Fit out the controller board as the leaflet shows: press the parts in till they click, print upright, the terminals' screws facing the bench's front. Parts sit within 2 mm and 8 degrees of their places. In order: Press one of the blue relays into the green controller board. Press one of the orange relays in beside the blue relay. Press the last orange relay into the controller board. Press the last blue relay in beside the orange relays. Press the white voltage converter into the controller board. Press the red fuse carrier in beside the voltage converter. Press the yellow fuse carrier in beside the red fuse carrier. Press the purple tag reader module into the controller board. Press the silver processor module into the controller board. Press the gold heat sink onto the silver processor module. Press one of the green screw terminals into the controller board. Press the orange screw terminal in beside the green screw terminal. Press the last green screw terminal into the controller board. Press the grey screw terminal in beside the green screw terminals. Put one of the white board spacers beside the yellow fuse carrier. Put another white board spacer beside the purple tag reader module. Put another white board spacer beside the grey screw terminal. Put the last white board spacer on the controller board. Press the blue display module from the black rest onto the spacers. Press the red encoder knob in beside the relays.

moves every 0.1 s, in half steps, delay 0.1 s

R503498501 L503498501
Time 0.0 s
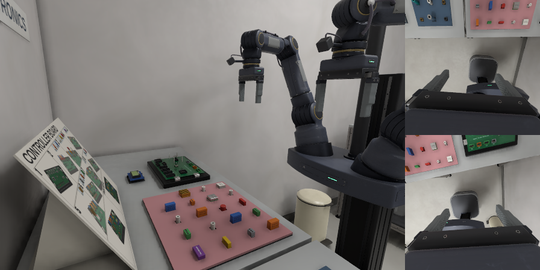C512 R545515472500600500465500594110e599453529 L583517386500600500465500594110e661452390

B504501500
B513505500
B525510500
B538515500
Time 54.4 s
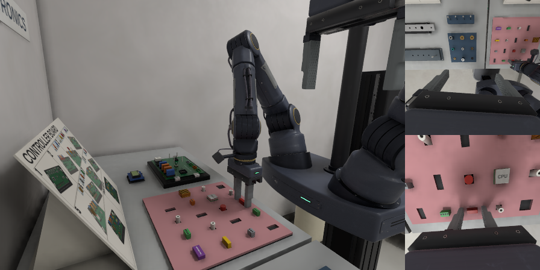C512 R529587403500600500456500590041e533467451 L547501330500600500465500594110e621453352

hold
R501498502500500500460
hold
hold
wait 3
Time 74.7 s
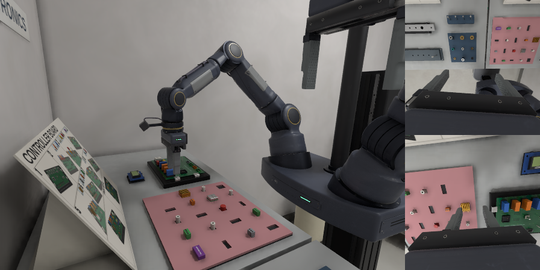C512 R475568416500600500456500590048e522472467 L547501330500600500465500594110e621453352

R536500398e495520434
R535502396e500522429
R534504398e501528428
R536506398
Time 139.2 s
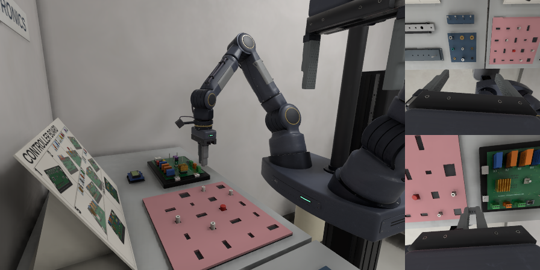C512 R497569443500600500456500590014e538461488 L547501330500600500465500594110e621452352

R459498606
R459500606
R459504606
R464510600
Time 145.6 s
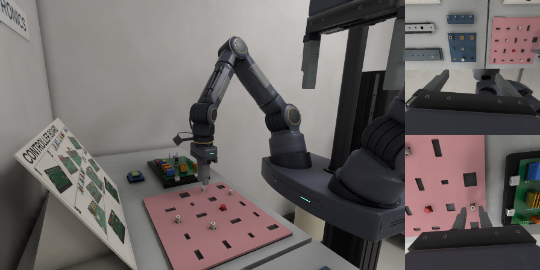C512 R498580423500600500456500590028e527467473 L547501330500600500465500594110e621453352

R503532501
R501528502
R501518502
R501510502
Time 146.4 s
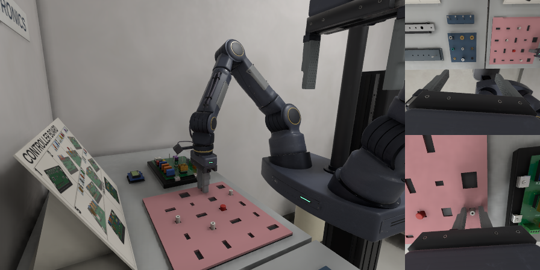C512 R498587424500600500456500590028e524470470 L547501330500600500465500594110e621453352

hold
hold
hold
hold
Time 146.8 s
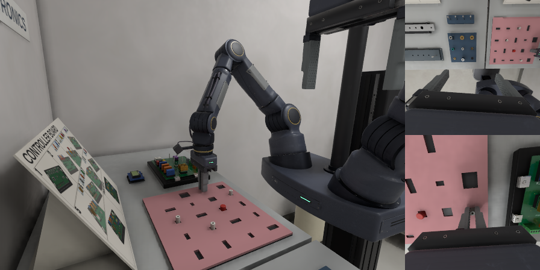C512 R498587423500600500456500590011e524470470 L547501330500600500465500594110e621453352

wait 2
R501484502
R499466504
R496448512
R488442527
R473440551
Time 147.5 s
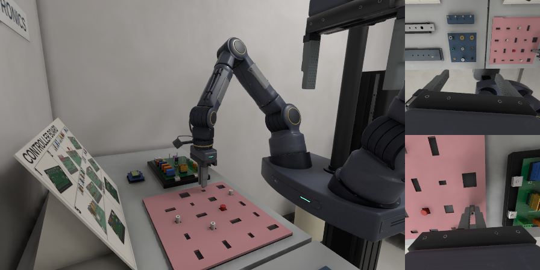C512 R498582424500600500456500590011e527468473 L547501330500600500465500594110e621453352

R461446572
R451458588e520492561
R447470595e514498556
R446482598
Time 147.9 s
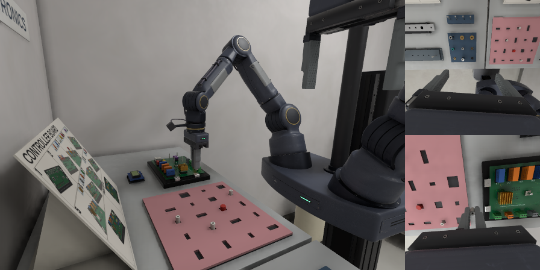C512 R490570437500600500456500590011e532464484 L547501330500600500465500594110e621453352

R445490600
R445496600
R443498603
R446500598
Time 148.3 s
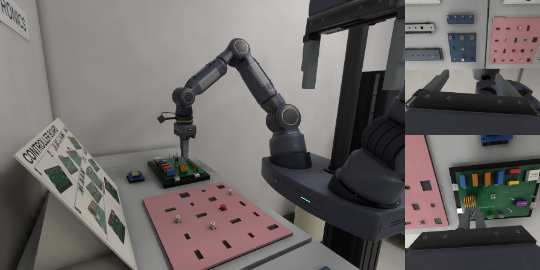C512 R479568458500600500456500590011e534465493 L547501330500600500465500594110e621453352

R445502596
R458508577
R470516556
R485522530
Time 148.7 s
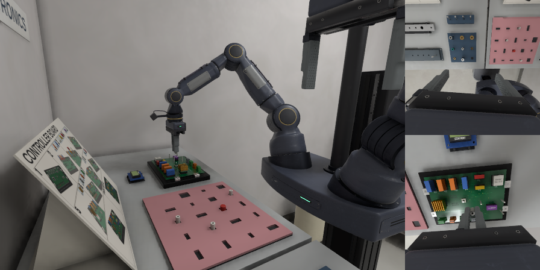C512 R469568475501600500456500590011e531469498 L546501330500600500465500594110e621453352

R496520512
R501510502
hold
hold
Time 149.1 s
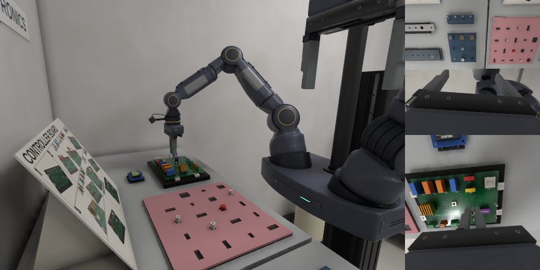C512 R466572481500600500456500590011e529471499 L546501330500600500465500594110e621453352

R502500499
R504504499
R504508499
R503510501
R503510501
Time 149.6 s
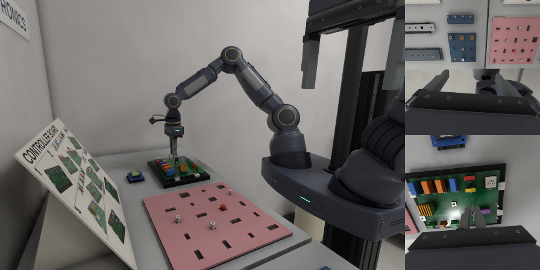C512 R466573481500600500456500590011e529471499 L546501330500600500465500594110e621453352

R502508499
R502508499
R502508499
R503508501
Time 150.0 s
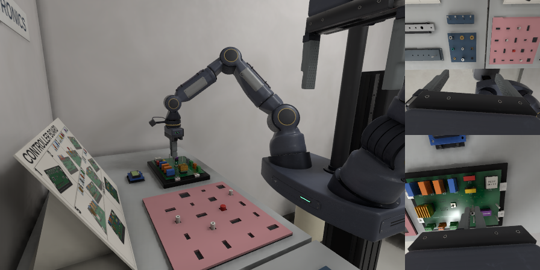C512 R466575481500600500456500590011e528472499 L546501330500600500465500594110e621453352

R503508501
R503510501
R502510499
R502510499
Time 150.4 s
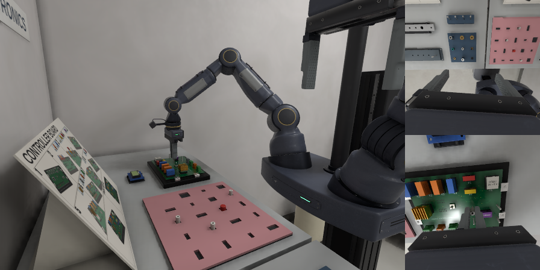C512 R466578481500600500456500590011e527473499 L546501330500600500465500594110e621453352

R502508499
R503508501
R503508501
R503508501
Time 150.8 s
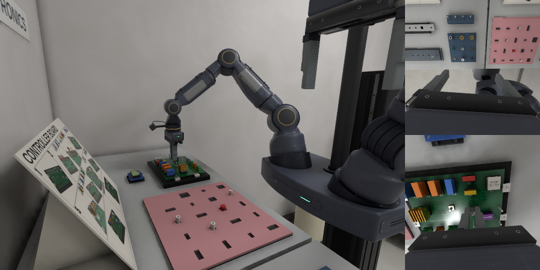C512 R466580481500600500456500590011e526474499 L546501330500600500465500594110e621453352

R502506499
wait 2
R502500499
R502500499500500500514
R502500499500500500507
hold
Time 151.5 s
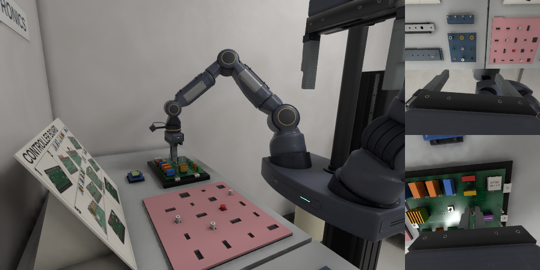C512 R466581481500600500456500590011e525474499 L546501330500600500465500594110e621453352

hold
hold
hold
hold
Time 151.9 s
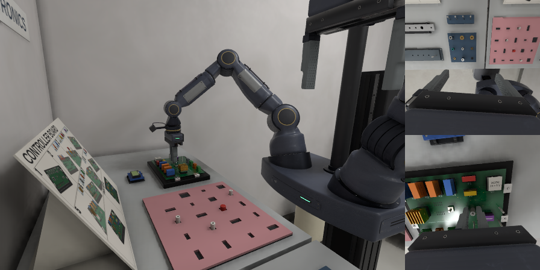C512 R466581481500600500456500590018e525474499 L546501330500600500465500594110e621453352

hold
R503478501
R504458499500500500510
R514448485
R529452467
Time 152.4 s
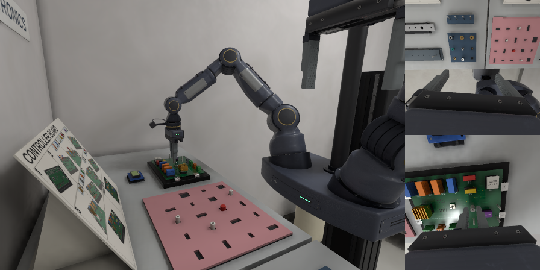C512 R466577481500600500456500590018e527472499 L546501330500600500465500594110e621453352

R548466446
R563482431
R571492422
R572496419e520482485
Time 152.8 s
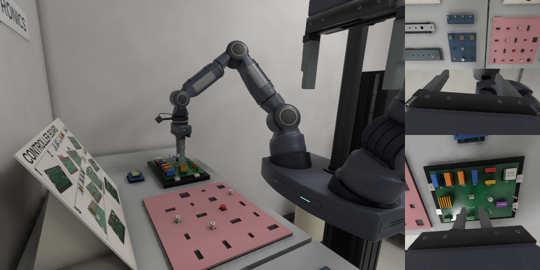C512 R475570471500600500456500590028e533466496 L547501330500600500465500594110e621453352

R572498419
R569500422
R572500419498500501500
R572498419
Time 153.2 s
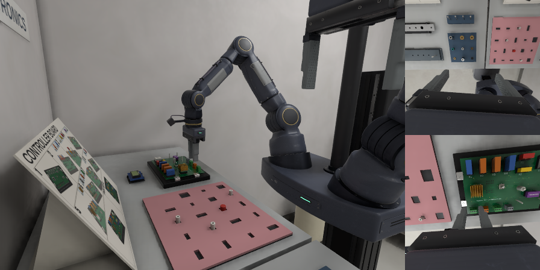C512 R489570454500600500456500590028e537463492 L547501330500600500465500594110e621453352

R572498419
R572498419
R571500422
R570502420
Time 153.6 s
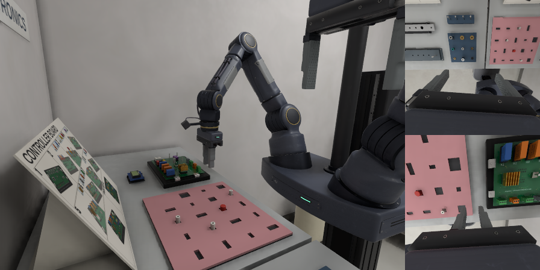C512 R505570435500600500456500590028e539460486 L547501330500600500465500594110e621453352

R569512422
R565524428
R548534448
R532538468
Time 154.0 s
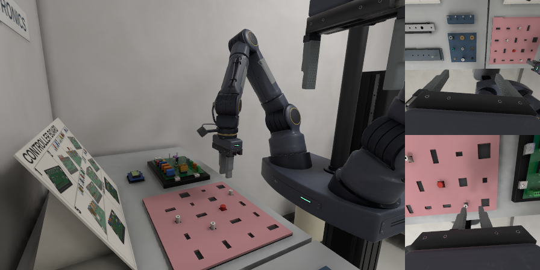C512 R518573420500600500456500590028e537460475 L547501330500600500465500594110e621453352

R515534487
R505524496
R501510502
hold
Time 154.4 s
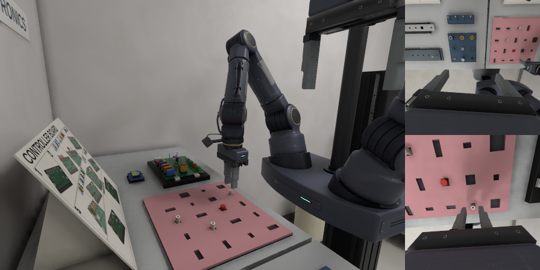C512 R521580417500600500456500590028e534463468 L547501330500600500465500594110e621453352

hold
hold
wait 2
R501512502
R501526502
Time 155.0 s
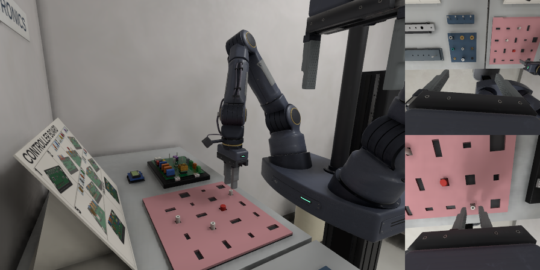C512 R521580417500600500456500590028e534463468 L547501330500600500465500594110e621453352

R503532501
R503528501
R503518501
R501510502
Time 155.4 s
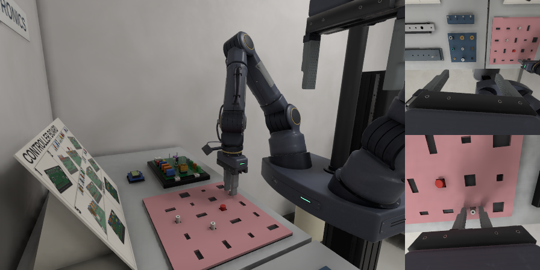C512 R521585417500600500456500590028e531465464 L547501330500600500465500594110e621453352

hold
hold
R501498502500500500472
hold
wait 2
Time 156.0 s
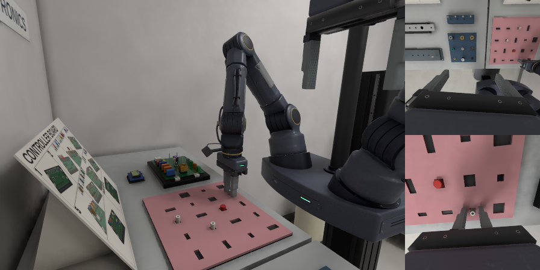C512 R521587417500600500456500590028e531466463 L547501330500600500465500594110e621453352

hold
hold
hold
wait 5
R503484501
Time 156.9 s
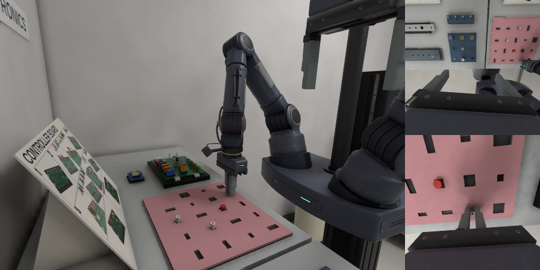C512 R521587417500600500456500590011e531466463 L547501330500600500465500594110e621453352

R501468504
R492454515
R480448528e516484556
R463448548e516486568
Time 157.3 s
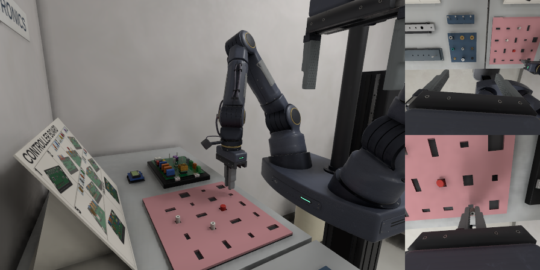C512 R520580419500600500456500590011e533463468 L547501330500600500465500594110e621453352

R449454568
R438462580
R433470585
R434478587
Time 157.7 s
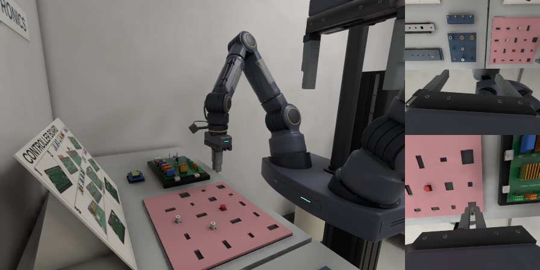C512 R509571432500600499456501590011e538460482 L547501330500600500465500594110e621453352

R432484588
R433490585
R432492588
R432496588
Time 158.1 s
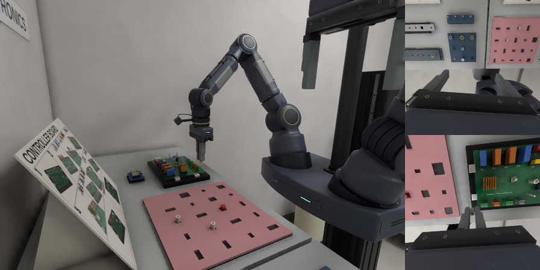C512 R494568451500600500456501590011e540461491 L547501330500600500465500594110e621453352

R432498588
R431500590
R431500586
R432502588
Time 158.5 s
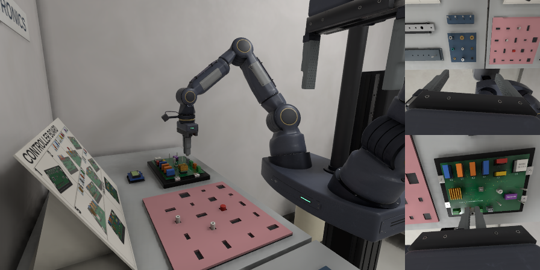C512 R480568469500600500456501590011e538463496 L546501330500600500465500594110e621453352

R432504588
R432504588
R437504582
R447506568
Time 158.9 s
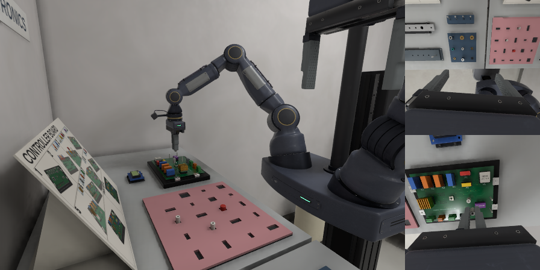C512 R467569485501600500456501590011e532469500 L546501330500600500465500594110e621453352

R461510553
R480514528
R493516511
R500512500
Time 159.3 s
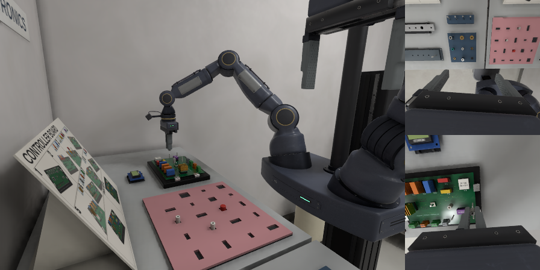C512 R459572496500600500456501590011e527474503 L546501330500600500465500594110e621453352

hold
hold
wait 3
R502496499
hold
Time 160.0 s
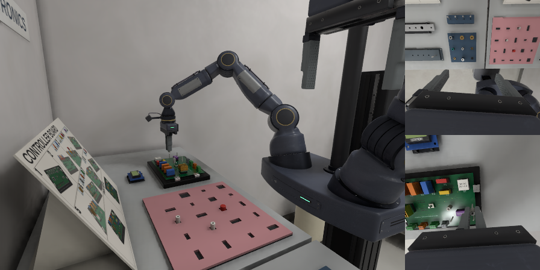C512 R458573496500600500456500590011e526475503 L546501330500600500465500594110e621453352

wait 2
R502500499
R502504499
R504508499
R502510499
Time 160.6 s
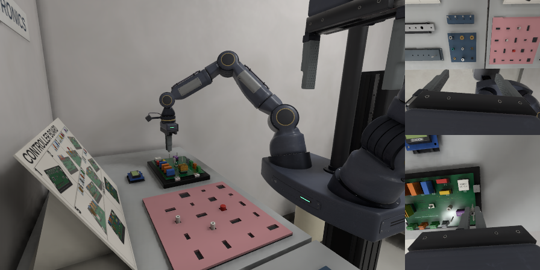C512 R458573496500600500456500590011e526475503 L546501330500600500465500594110e621453352

R503510501
R503508501
R504508499
R502510499
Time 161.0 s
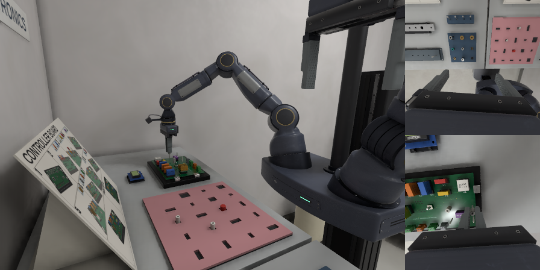C512 R458575496500600500456500590011e525476503 L546501330500600500465500594110e621453352

R502510499
R503510501e496508508
R503508501
R502508499
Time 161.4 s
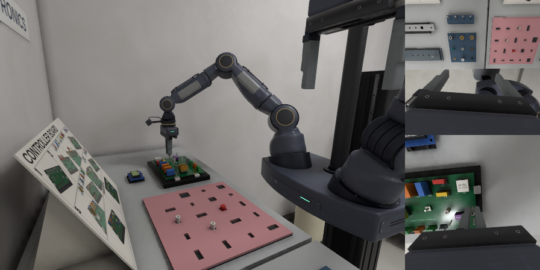C512 R459577496500600500456500590011e525477503 L546501330500600500465500594110e621453352

R502508499
R502508499
R502510499
R502510499
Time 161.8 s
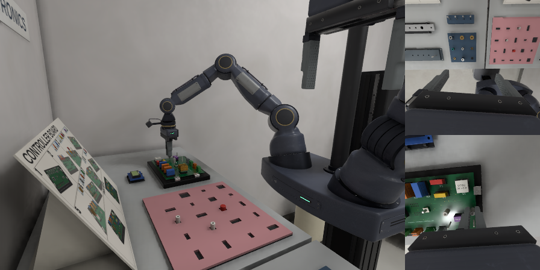C512 R458579496500600500456500590011e524478504 L546501330500600500465500594110e621453352

R502506499
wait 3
R502500499500500500515
R502498499500500500507
hold
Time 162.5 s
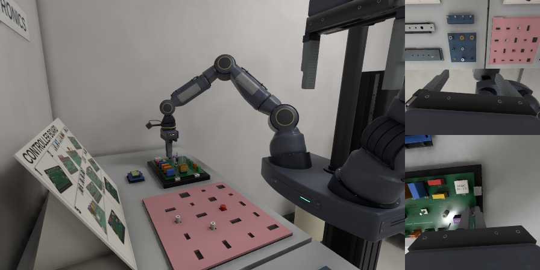C512 R459581496500600500456500590011e523479504 L546501330500600500465500594110e621453352

hold
hold
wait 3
R503480501
R503460497500500500510
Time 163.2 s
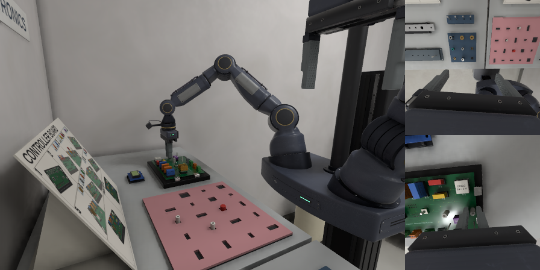C512 R459581495500600500456500590018e523479504 L546501330500600500465500594110e621453352

R507446477
R513448449
R518464420
R523482398
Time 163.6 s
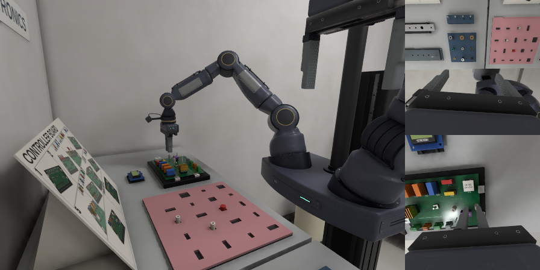C512 R460572491500600500456500590018e527474502 L546501330500600500465500594110e621453352

R526496388
R526498386
R527500384
R526498388
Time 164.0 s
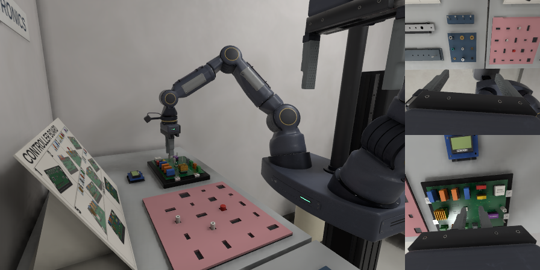C512 R463570472500600500456500590028e527471494 L546501330500600500465500594110e621453352

R526498386
R524498389
R526500388
R526500388e482510447
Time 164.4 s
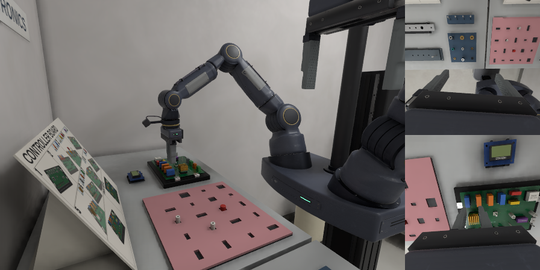C512 R468570448500600500456500590028e524471483 L546501330500600500465500594110e621453352

R526498388e484514444
R524498387
R525498384
R524498389
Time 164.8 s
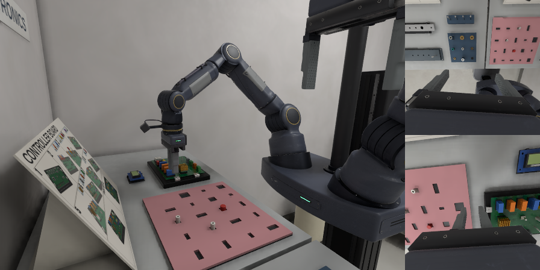C512 R474570421500600500456500590028e521473471 L547501330500600500465500594110e621453352

R526498388
R525502391
R525510391
R525520397
